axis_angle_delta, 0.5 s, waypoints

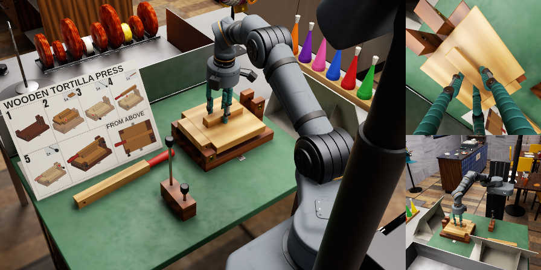R 665 -213 110, 4 -1 -100, -100 0 -4, 44. Base. Camera -216 499 993, 61 -45 -65, -58 -82 2

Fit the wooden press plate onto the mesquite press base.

position: 0.3 0.2 -2.3; rotation: 0.00 0.98 0.19 2.6; gripper: 3.5
base: 0.0 0.0 0.0
